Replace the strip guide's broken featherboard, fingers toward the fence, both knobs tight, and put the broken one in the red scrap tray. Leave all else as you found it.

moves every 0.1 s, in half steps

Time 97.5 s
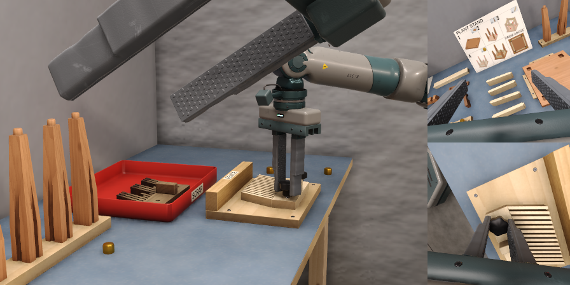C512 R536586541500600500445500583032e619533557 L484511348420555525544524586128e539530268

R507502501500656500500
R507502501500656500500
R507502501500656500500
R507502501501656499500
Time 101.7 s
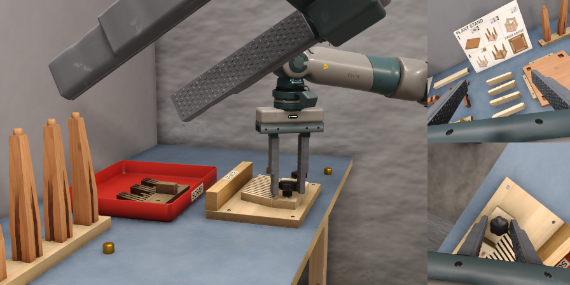C512 R536586541500600500403500474044e619532557 L484511348420555525544524586128e539530268

R503498500500346500500
R501498501500346500500
R501498501500350500500
R501500501500386500500
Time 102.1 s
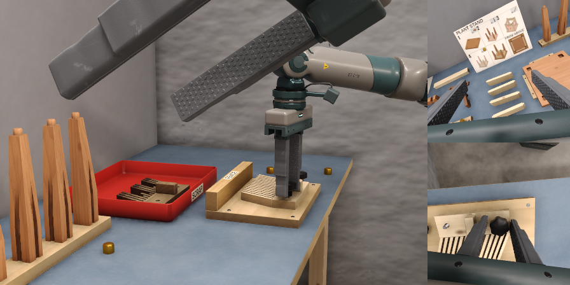C512 R536586541500600500456500410044e619532557 L484511348420555525544524586128e539530268

R503500500500432500460
R503498500500470500460
R503498500500490500460
R503498503500498500490
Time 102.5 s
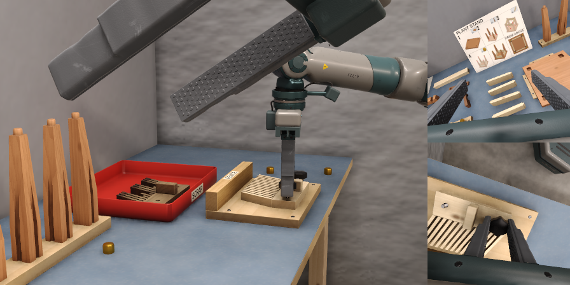C512 R536586541500600500484500401032e619532557 L484511348420555525544524586128e539530268

R503498503500500500490
R503498503500500500490
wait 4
R503498503500548500500
R503498503501596499500
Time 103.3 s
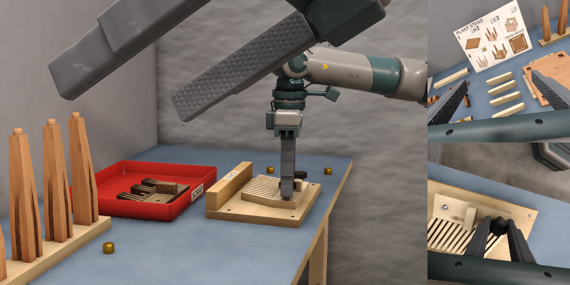C512 R536586541500600500474500403032e619532557 L484511348420555525544524586128e539530268

R503498503501634499500
R503498503500648500500
R503498503500654500500e497496500
R503498503500656500500
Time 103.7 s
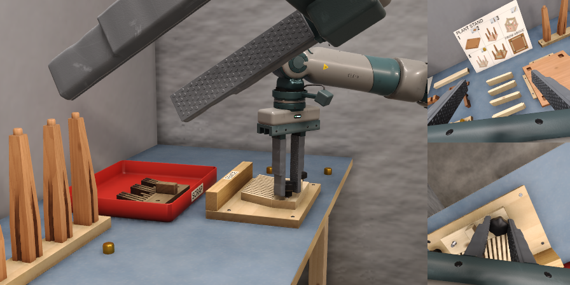C512 R536586541500600500413500451032e619533557 L484511348420555525544524586128e539530268

R503498503500656500500
R503498503500656500500
R503498503500656500500
R503498503500656500500
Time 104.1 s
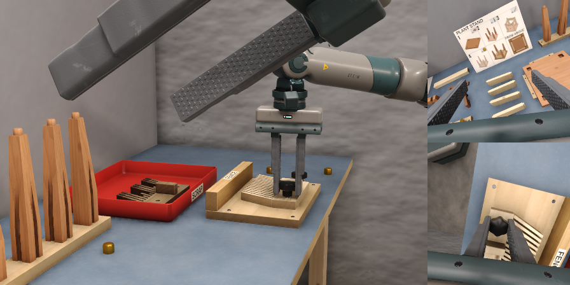C512 R536586541500600500406500534032e619532557 L484511348420555525544524586128e539530268

R504498501500656500500
R504498501500656500500
R504498501500656500500
R504498501500656500500
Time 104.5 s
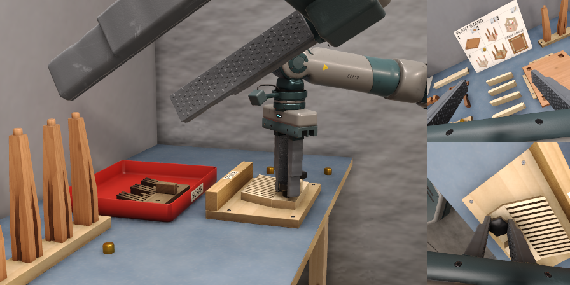C512 R536586541500600500464500593032e619533557 L484511348420555525544524586128e539530268

R504498501500656500500e500496500
R504498501500654500500
R504498501500654500500
R504498501500654500500
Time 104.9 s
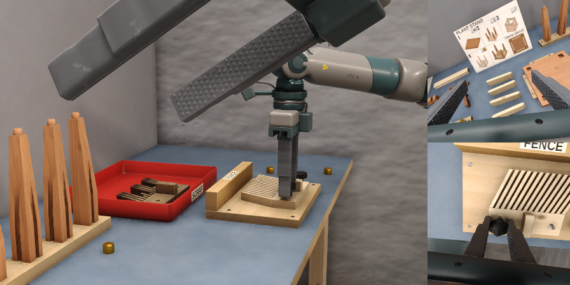C512 R536586541500600500547500588032e619533557 L484511348420555525544524586128e539530268

R504498501500654500500
R504498501500654500500
R504498501500654500500
R504498501500654500500
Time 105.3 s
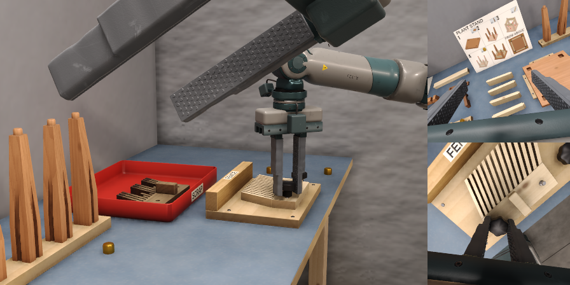C512 R536586541500600500597500523032e618533557 L484511348420555525544524586128e539530268

R504498501500654500500
R504498501500654500500
R504498501500650500500
R504498501500616500500
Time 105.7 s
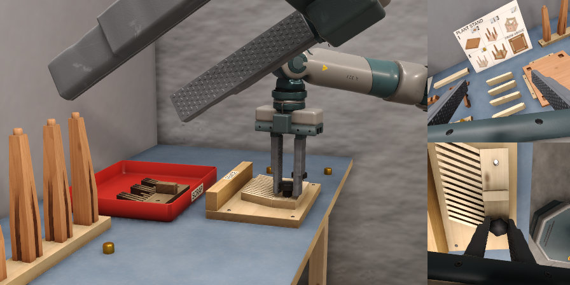C512 R536586541500600500582500443032e618534557 L484511348420555525544524586128e539530268

R504498501500570500512
hold
hold
hold
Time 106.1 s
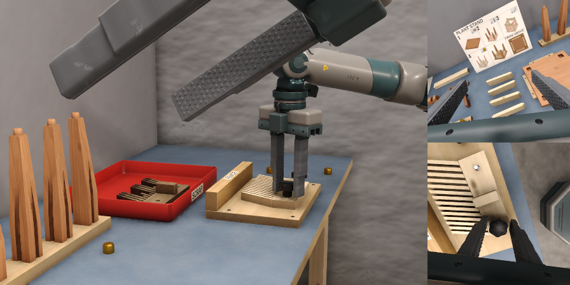C512 R536586541500600500568500427044e619535557 L484511348420555525544524586128e539530268

hold
hold
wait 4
R503498500501452501500
R503498500501404501500
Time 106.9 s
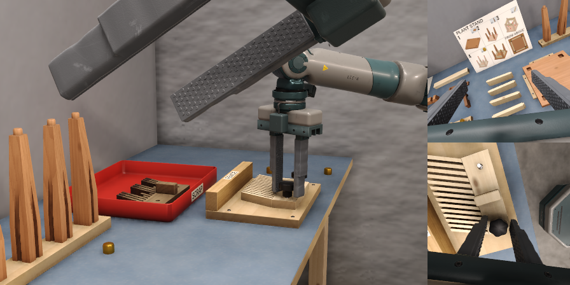C512 R536586541500600500576500435044e618535557 L484511348420555525544524586128e539530268

R503498500500366500500
R501498501500354500500
R500498500500348500500e500490500
R501498501500348500500
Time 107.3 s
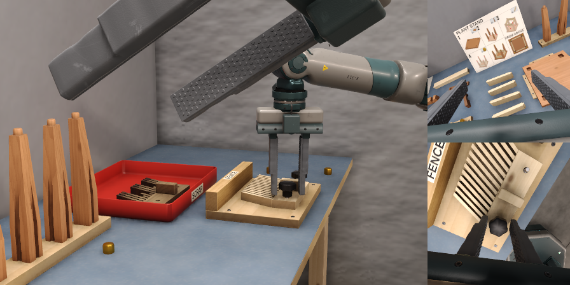C512 R536586541500600500600500510044e618534557 L484511348420555525544524586128e539530268

R503498500500346500500
R503498500500346500500
R503498500499346501500
R503498500499346501500
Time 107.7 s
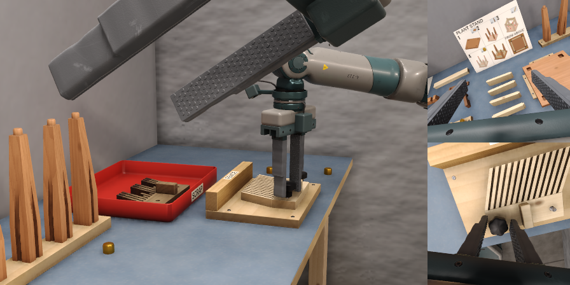C512 R536586541500600500558500581044e619533557 L484511348420555525544524586128e539530268

R503498500500346500500
R503498500500346500500
R503498500500346500500
R503498500500348500500
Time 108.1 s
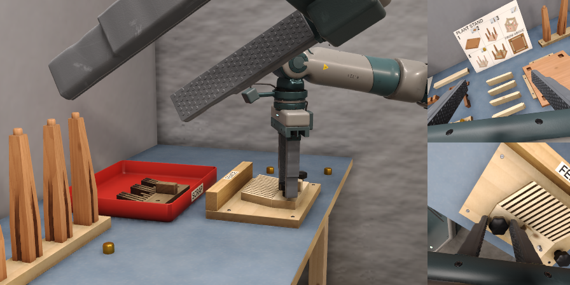C512 R536586541500600500476500597044e619533557 L484511348420555525544524586128e539530268

R503498500500348500500
R503498500500346500500
R503500500500346500500
R503500500500346500500
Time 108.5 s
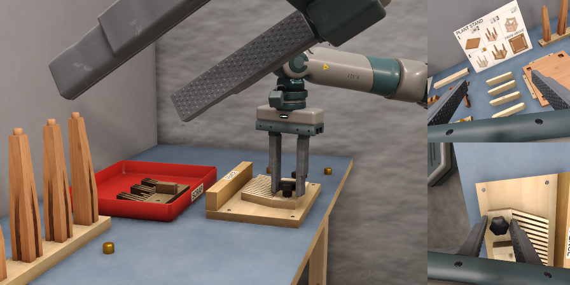C512 R536586541500600500411500546044e619533557 L484511348420555525544524586128e539530268

R501500501500346500500
R501498501500346500500
R501498501500346500500e494492500
R503498500500348500500
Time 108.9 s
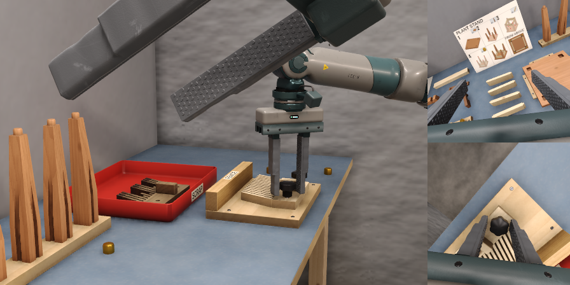C512 R536586541500600500407500464044e619533557 L484511348420555525544524586128e539530268

R503498500500348500500
R503498500500346500500
R503498500500350500500
R501498501500384500500
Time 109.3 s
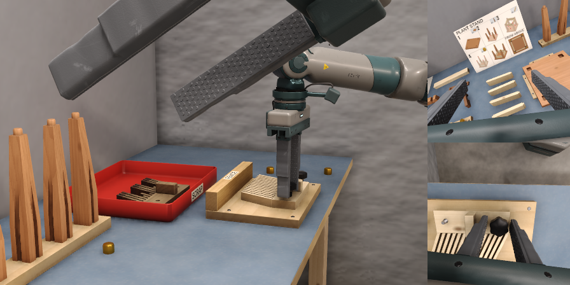C512 R536586541500600500465500406044e619532557 L484511348420555525544524586128e539530268

R501498501500430500460
R501498501500470500460
R503498500500490500467
hold
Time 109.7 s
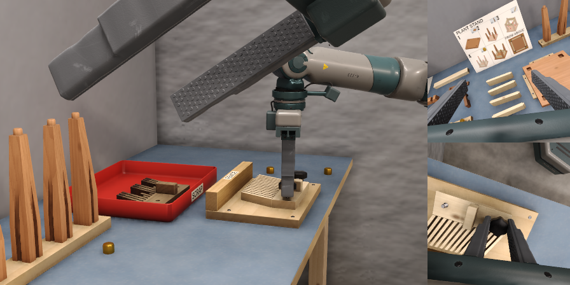C512 R536586541500600500485500401032e619532557 L484511348420555525544524586128e539530268

hold
hold
R504498501500548500500
R504498501500596500500
R504498501500634500500
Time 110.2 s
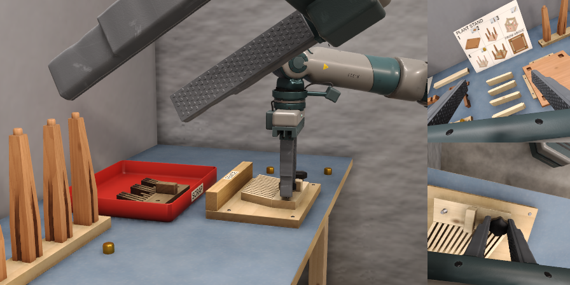C512 R536586541500600500466500406032e619532557 L484511348420555525544524586128e539530268

R503498503500648500500
R503498503500652500500
R503500503501654499500
R503500503501654499500e496496499
